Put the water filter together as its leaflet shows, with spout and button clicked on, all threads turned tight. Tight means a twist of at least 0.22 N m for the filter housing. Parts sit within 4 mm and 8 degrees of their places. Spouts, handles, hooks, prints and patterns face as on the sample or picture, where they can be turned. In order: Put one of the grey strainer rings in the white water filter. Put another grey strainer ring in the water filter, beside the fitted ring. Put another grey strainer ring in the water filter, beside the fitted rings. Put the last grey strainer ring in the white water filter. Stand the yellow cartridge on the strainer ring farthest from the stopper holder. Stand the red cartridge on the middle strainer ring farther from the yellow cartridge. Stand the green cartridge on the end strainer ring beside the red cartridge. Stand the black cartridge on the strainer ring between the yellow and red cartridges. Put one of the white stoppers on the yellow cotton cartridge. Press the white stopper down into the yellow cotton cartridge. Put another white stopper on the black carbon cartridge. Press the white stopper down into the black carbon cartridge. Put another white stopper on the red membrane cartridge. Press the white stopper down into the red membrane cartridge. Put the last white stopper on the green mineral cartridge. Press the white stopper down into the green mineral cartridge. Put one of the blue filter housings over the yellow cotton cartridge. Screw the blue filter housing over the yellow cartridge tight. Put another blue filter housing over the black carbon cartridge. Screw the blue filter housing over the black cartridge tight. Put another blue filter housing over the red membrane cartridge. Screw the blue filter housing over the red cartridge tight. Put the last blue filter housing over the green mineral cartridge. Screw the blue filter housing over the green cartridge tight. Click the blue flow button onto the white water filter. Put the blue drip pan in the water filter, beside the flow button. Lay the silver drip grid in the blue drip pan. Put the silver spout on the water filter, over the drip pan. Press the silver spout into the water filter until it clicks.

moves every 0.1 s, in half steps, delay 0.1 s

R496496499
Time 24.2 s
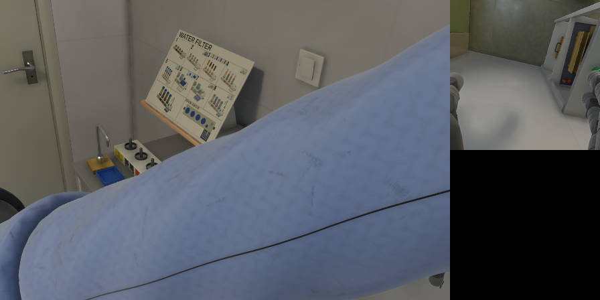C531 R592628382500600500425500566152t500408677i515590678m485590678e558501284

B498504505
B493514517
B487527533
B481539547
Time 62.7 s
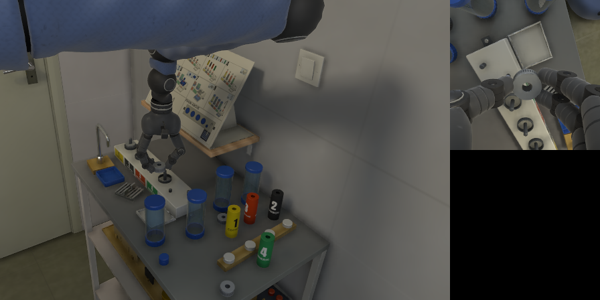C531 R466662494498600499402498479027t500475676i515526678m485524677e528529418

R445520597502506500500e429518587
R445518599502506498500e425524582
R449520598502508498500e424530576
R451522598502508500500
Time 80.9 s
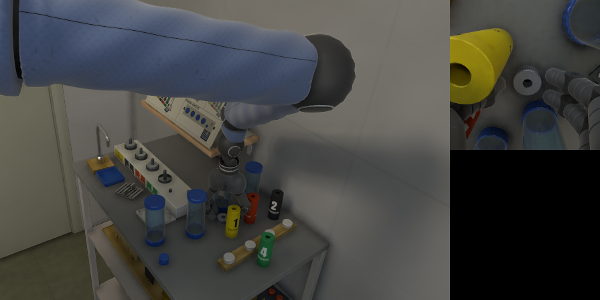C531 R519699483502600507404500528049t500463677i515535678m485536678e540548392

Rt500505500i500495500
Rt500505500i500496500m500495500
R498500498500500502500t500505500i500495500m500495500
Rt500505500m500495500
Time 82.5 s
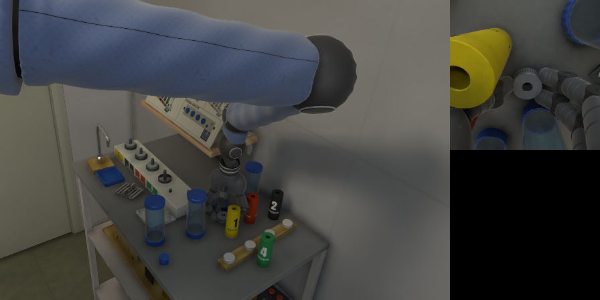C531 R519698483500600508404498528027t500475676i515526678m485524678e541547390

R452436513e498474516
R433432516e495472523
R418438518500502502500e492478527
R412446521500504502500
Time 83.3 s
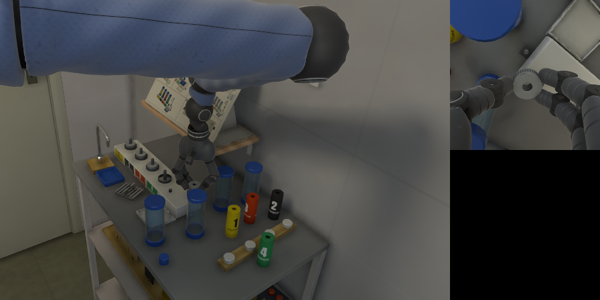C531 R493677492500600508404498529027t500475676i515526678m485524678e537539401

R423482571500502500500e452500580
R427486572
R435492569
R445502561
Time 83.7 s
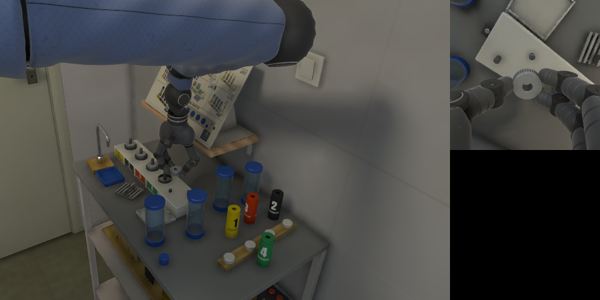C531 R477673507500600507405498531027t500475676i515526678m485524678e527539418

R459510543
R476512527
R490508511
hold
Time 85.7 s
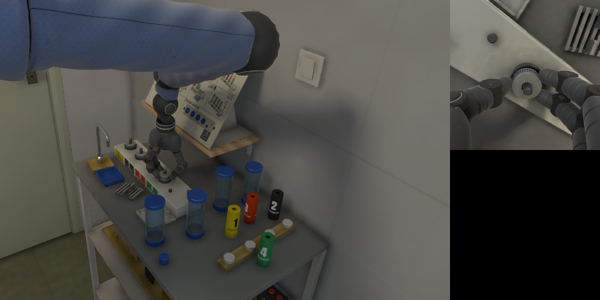C531 R468687518500600507405498531030t500473676i515527678m485525678e516549430

Rt500492500i500507500m500509500
R498496500i500505500
hold
R498494500t500498500
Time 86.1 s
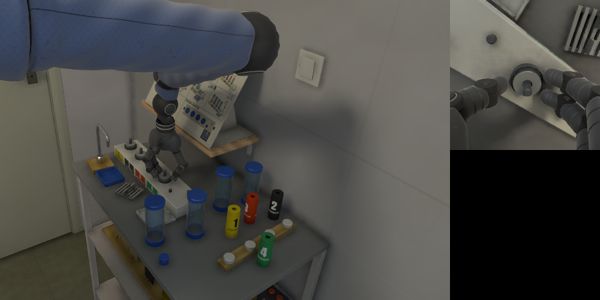C531 R468688518500600507405498532045t500466676i515534678m485533678e516549430

R496480499
R498462498t500498500i500501500m500501500
R503446490500504500500
R513440480500508500500t500499500i500501500
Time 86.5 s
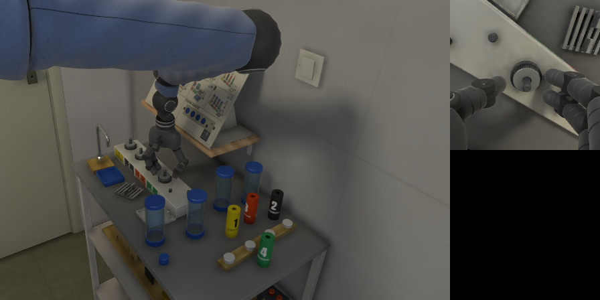C531 R468684518500600507405498532048t500464676i515534678m485535678e517547429

R528442464498510500500e534468465
R544450448498510500500e542468452
R560458438498512500500e547474440
R570466434496512499500e548480432
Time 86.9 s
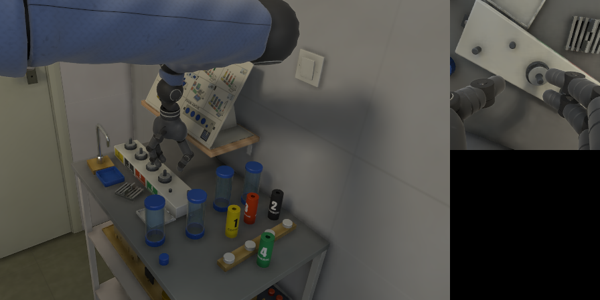C531 R474673511501600507407498538050t500463676i515535678m485535678e524540421

R579472433496512501500e547486428
R582474437496512501500e543484429
R582476435494512501500e538486431
R582478435494512501500e537484429
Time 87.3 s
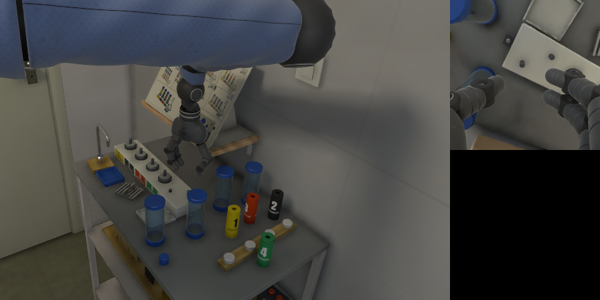C531 R490667497501600505411498546050t500463676i515535678m485535678e535535406

R584480438496510499500
R586484438496510499500
R584492440496510499500
R582504439496510499500e521500438
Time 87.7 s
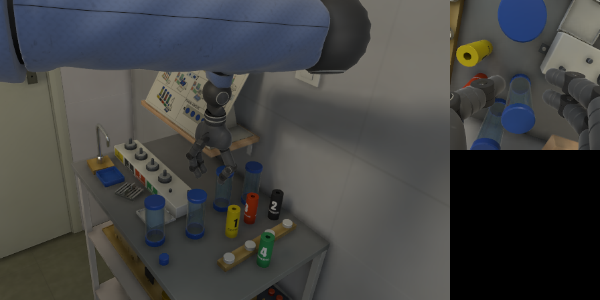C531 R508663484501600502415499553050t500463676i515535678m485535678e543532390

R569518441498510500500e518504444
R552528447498508500500
R530532460
R514520476500502500500
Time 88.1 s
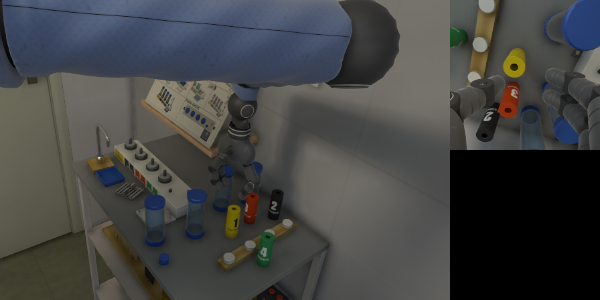C531 R523667472500600500419500558050t500463676i515535678m485535678e547533377

R502512486
R499502494
hold
hold
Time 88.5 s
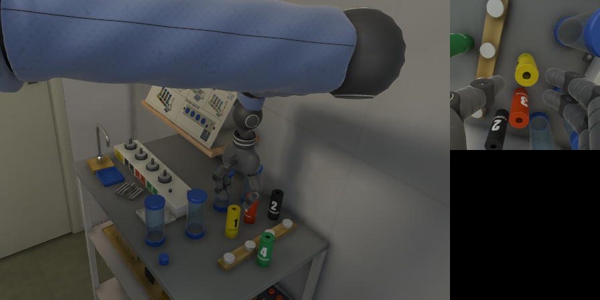C531 R526670468500600500419500559050t500463676i515535678m485535678e548535374

R496510499
R496526499
R496538497
R498538500
R498534498
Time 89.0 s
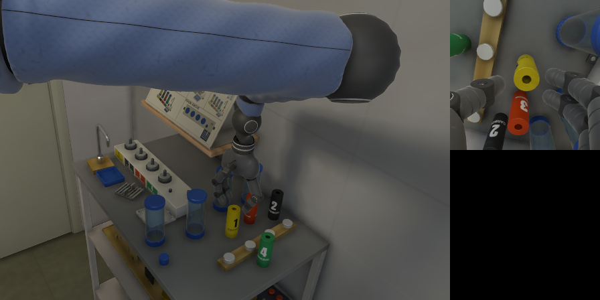C531 R526676469500600500419500559050t500463676i515535678m485535678e547537376

R496524499t500504500i500496500m500496500e497510510
R496510499t500505500i500495500m500495500
Rt500505500i500495500m500495500
R498496500502500500500t500505500i500495500m500495500
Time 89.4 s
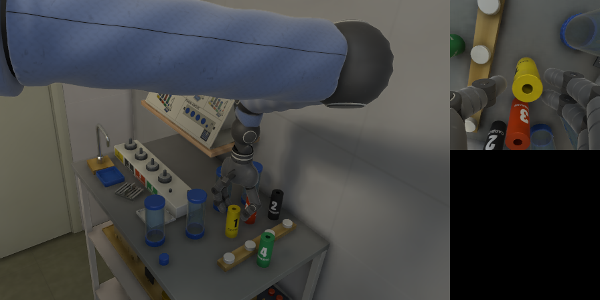C531 R526682469500600500419500559044t500466676i515533678m485533678e546539377

Rt500505500i500495500m500495500
R498496498502500502500t500505500i500495500m500495500
Rt500505500i500495500m500495500
Rt500505500i500495500m500495500
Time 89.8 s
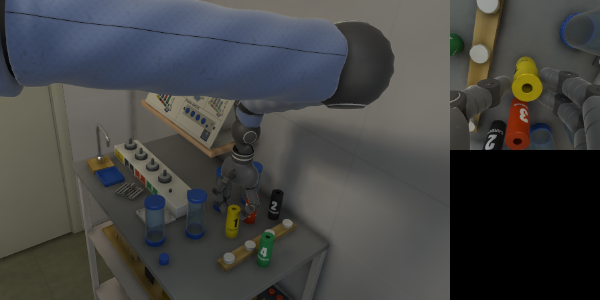C531 R526682469499600501419499559032t500472676i515527678m485527678e547539377

Rt500499500i500499500m500495500
Rt500506498i500495498m500495498
Rt500514495i500490496m500491496
Rt500518494i500488496m500490496
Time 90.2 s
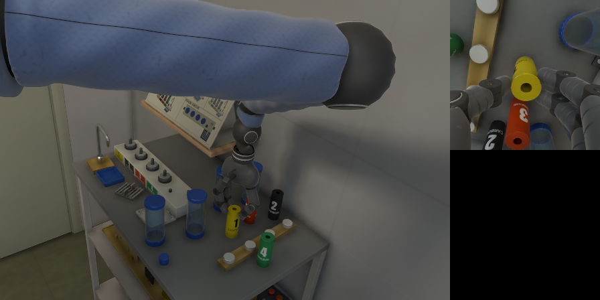C531 R526681469499600501419498559028t500473677i515524678m485524678e547539376

Rt500513495i500491497m500493497
R496494497t500513495i500489497m500491498
R496480497
R496462499t500514495m500490497
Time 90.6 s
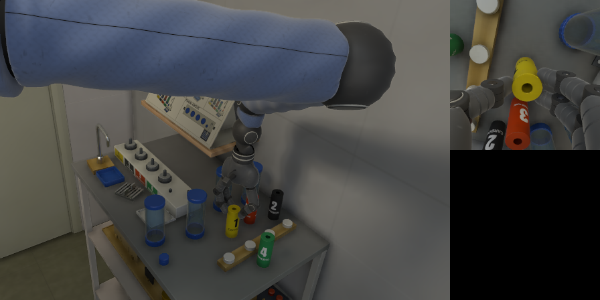C531 R526681468499600501419498559025t500476676i515524678m485523677e547539376

R490448511500502500500i500488496
R483442522t500515495i500487496m500489497
R462440537t500517494i500485495m500488496
R444442550i500484495m500487496e487480545
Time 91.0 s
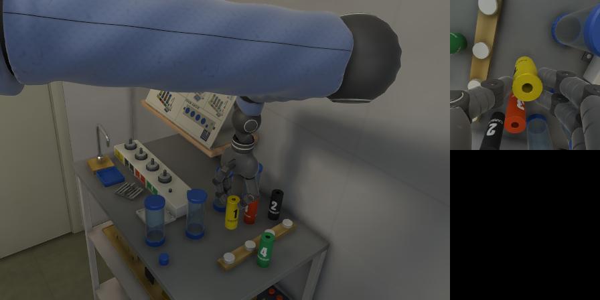C531 R524673471499600502420498560025t500476676i515524678m485523678e547536376

R427450558e481484560
R419456559e475488571
R412464564500498500500e471496577
R414472564e469500576
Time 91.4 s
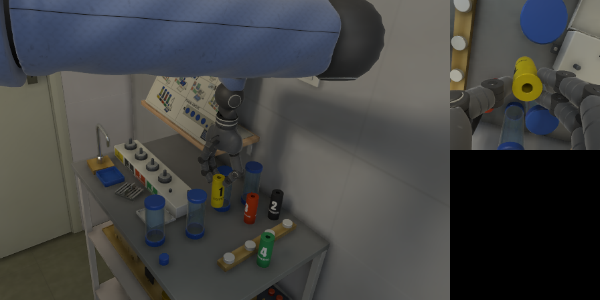C531 R511662482499600502420498560025t500476676i515524678m485523678e543532387

R417476569e464502580
R421476571e460496581
R420476575
R420480575
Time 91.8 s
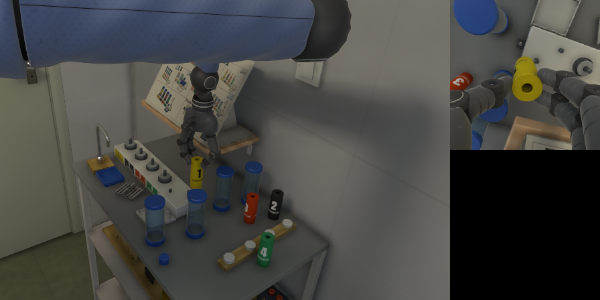C531 R494657497499600502419498559025t500476676i515524678m485523678e536531404

R422480577
R422482577e444502581
R422486575e440502580
R424488578e436506577
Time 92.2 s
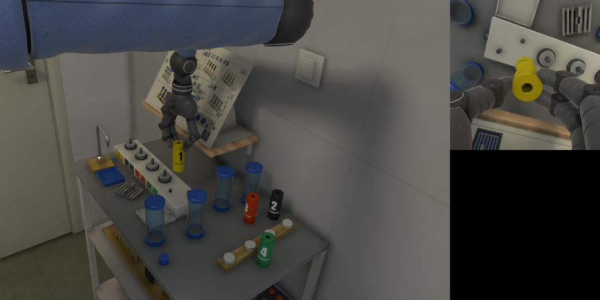C531 R477654514498600501419498559025t500476676i515524678m485523678e525531422

R424488580e429508581
R424490580e421486583
R424494578e415474584
R422496577e414492576
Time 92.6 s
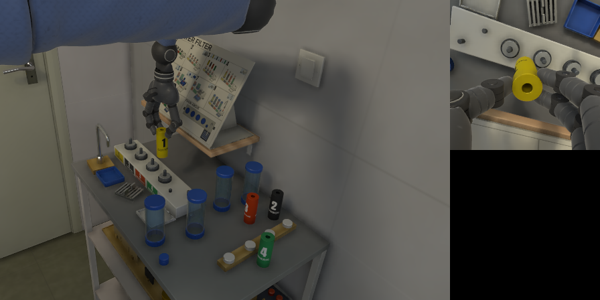C531 R462652531498600501419498559025t500476676i515524678m485523678e510530439

R422498577e413510568
R424498578e409518567
R426498580e401516566
R424502578502502500500e398520562
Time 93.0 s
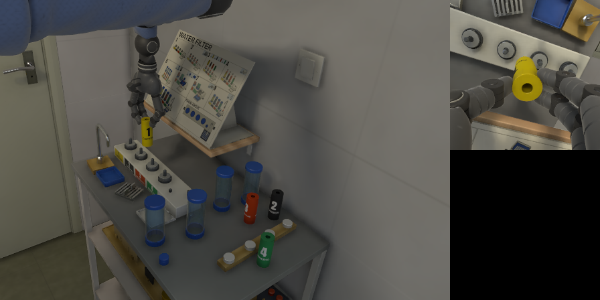C531 R446652548498600501419498559025t500476676i515524678m485523678e491529454

R429504572e396520559
R436508563
R453508546
R470510526
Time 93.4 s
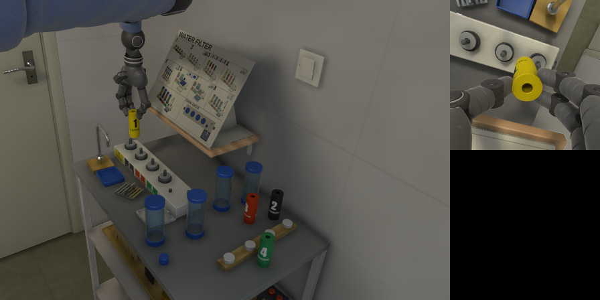C531 R432654563498600501420498560025t500476676i515524678m485523678e471532466

R488504510
R496498501
hold
hold
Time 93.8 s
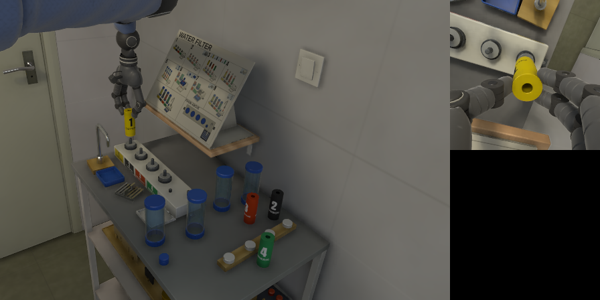C531 R428656567498600502420498560025t500476676i515524678m485523678e465534468

R496508499
R496518501502500500500
R496520499
R498516498
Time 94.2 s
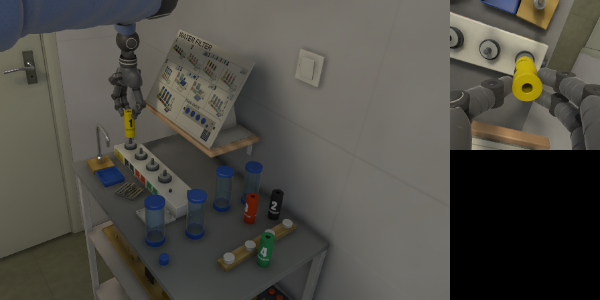C531 R428658567498600502420497560025t500476676i515524678m485523678e464535468

R498516498
R496516497
R496516497
R496516497
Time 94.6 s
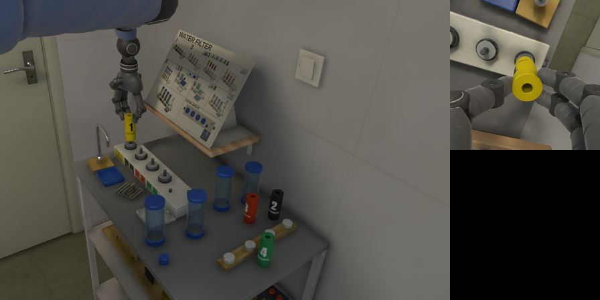C531 R428662568498600503420497560025t500476676i515524678m485523678e464538468

R496516497
R496512499t500513495i500488496m500490497
R496506497t500505499i500496499m500497499
R496500497t500499500i500501500m500501500
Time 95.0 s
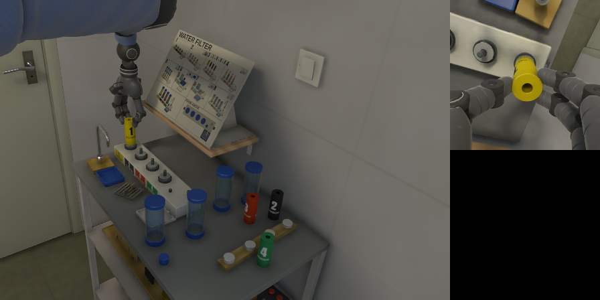C531 R428666568498600503420497560025t500476676i515524678m485523678e463541468

R498500498500502500500t500498500i500502500m500502500
R498500498t500497500i500503500m500503500
Rt500496500i500504500m500504500
Rt500491500i500509500m500511500
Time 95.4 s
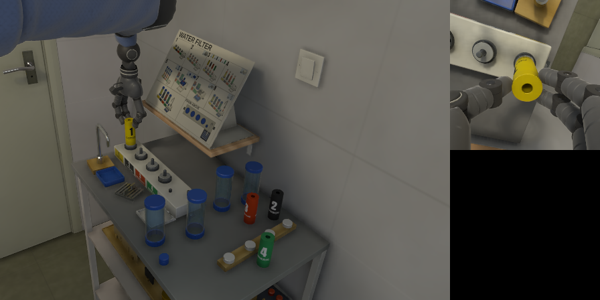C531 R428666568498600503420497560030t500473676i515526678m485525678e463541468

Rm500509500
Ri500505500m500506500
R496494497
R496480497
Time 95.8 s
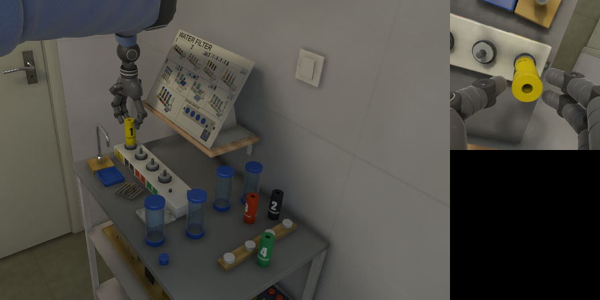C531 R428666567498600503420497560047t500465676i515535678m485534678e463541468

R498464498t500499500i500501500m500501500
R507454491500498498500
R517454478500494498500e528470490
R534456459500492500500e556466478
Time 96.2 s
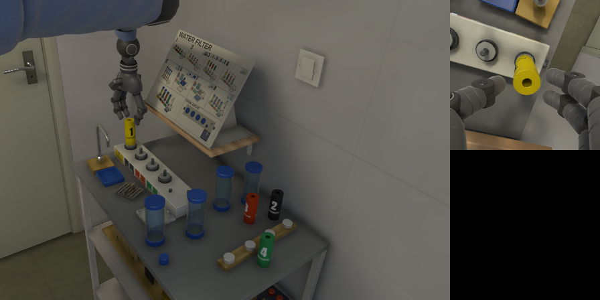C531 R428661567498600503420497560049t500464676i515535678m485535678e465538468

R549462441498490500500e576468467
R565468427498488500500e585474456
R569476419498488500500e588478450
R571480419498488502500
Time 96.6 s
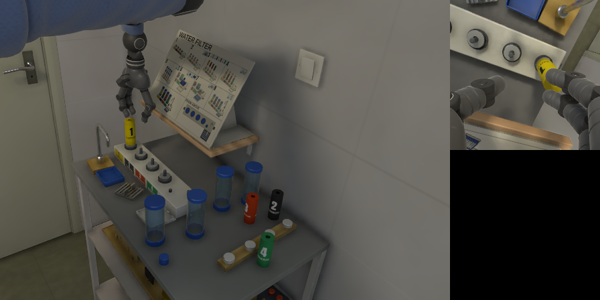C531 R438653556499600503416497554049t500463676i515535678m485535678e482530460

R571492417498488500500
R572488420498488500500
R572488420498486500500e576482438
R572490420498486500500
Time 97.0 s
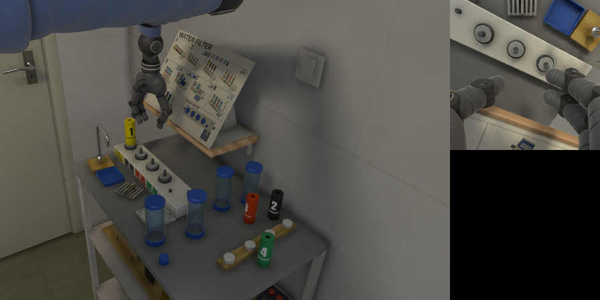C531 R454650539498600503412497547049t500463676i515535678m485535678e502525447

R572490420498488500500
R572492420498488500500
R574492422498488500500e559490432
R574494422498488500500e555486431
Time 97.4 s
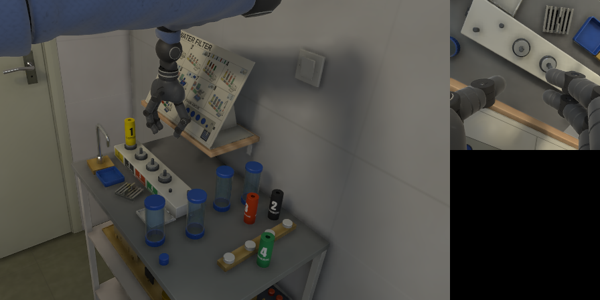C531 R470649522499600502407498538049t500463676i515535678m485535678e517522431

R574496424498486500500
R578498427498486498500
R581500429498486498500
R584504436498484498500e540496433
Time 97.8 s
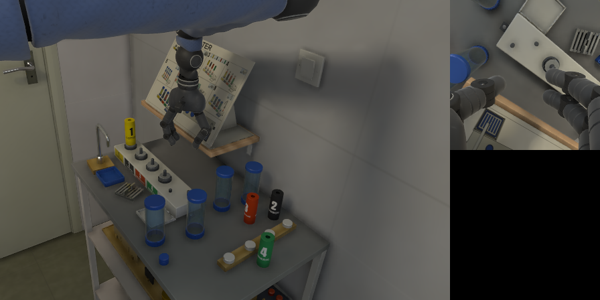C531 R486649506499600502404498529049t500463676i515535678m485535678e529519415

R588510440498484500500e536498437
R589514446498484500500e531502442
R592518453498482498500e529506444
R595522459500482498500e521510455
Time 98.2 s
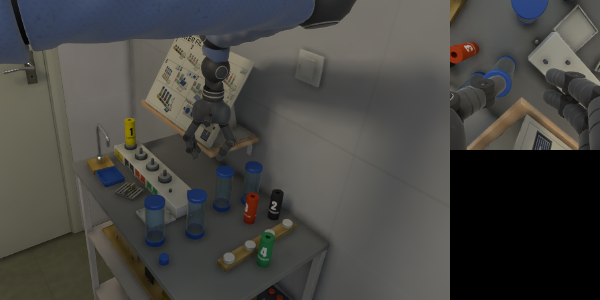C531 R505651494499600501401499517049t500463676i515535678m485535678e538518400

R596526466500482498500e518512460
R595534472500482498500e512514473
R588544479500484498500
R577548487500486498500
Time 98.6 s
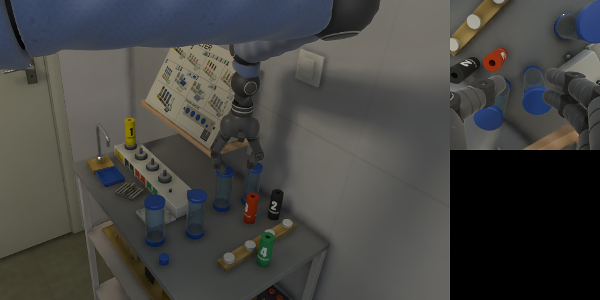C531 R526658486500600500400500503049t500463676i515535678m485535678e542520391

R559552495500488498500
R538542504500492498500
R520530503500494498500
R506514501
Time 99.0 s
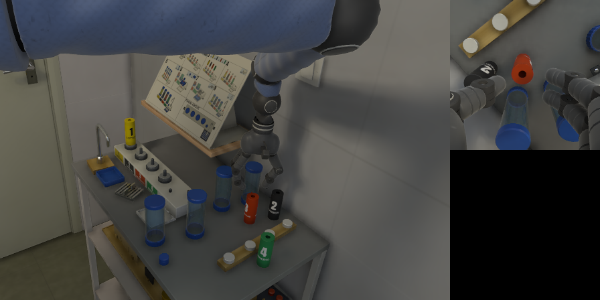C531 R540668485500600500400500495049t500463676i515535678m485535678e542525392

hold
hold
hold
R498510502
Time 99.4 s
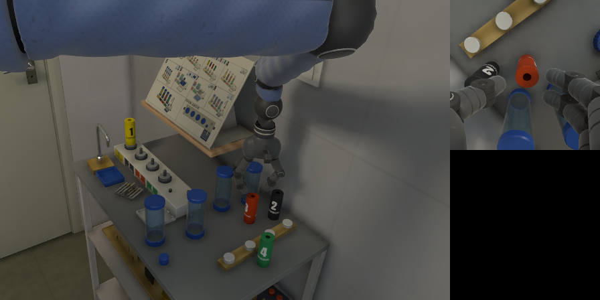C531 R541670485500600500400500493049t500463676i515535678m485535678e542526392

R497526504
R496538501
R496538501
R496534499
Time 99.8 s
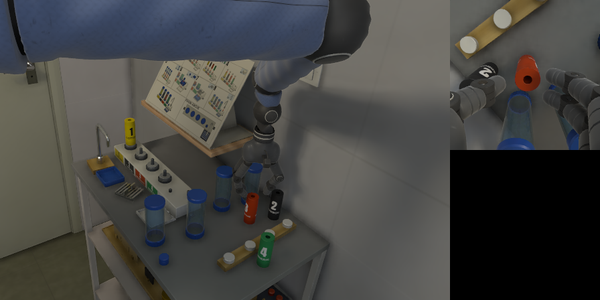C531 R541676486500600500400500493049t500463676i515535678m485535678e541529394

R496524499t500503500i500496500m500496500
R496510497502500500500t500504500i500495500m500495500
Rt500504500i500495500
R498496498500500502500t500504500i500495500m500495500
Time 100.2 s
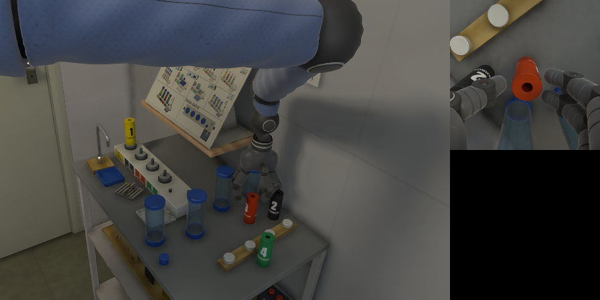C531 R541682486500600500400500493044t500466676i515533678m485533678e540533395

Rt500504500i500495500m500496500
Rt500504500i500495500m500496500
Rt500504500i500495500m500496500
R498496500500500502500t500504500i500495500m500496500
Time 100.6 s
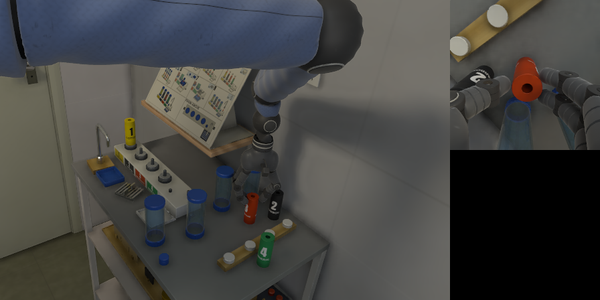C531 R541682486499600500400499493034t500470676i515527678m485528678e540533395

Rt500504500i500495500m500496500
R498496498t500499500i500499500m500496500
Rt500499500i500499499m500501500
Rt500507498i500494498m500496499
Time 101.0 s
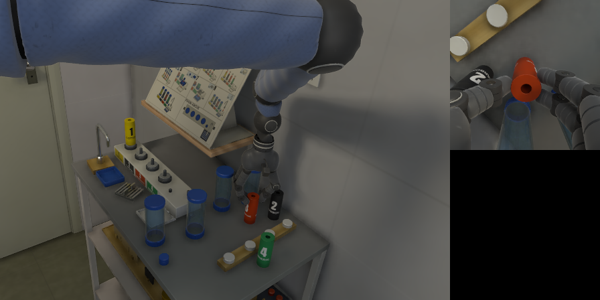C531 R541682486498600500400498493029t500473676i515524679m485524678e540533395

Rt500515495i500489496m500491497
R498494500t500515495
R498478500i500488497m500490497
R494462497t500512496i500489497m500491497
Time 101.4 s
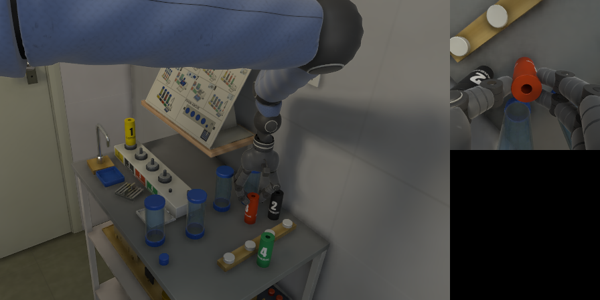C531 R541682486498600500400498493026t500475676i515523678m485523678e540533395

R484452486500498500500e506474485
R469448477t500513496i500488496m500490497
R445444476500498500500t500515495i500487496m500489497
R423446476500498500500t500517494i500485495m500488496
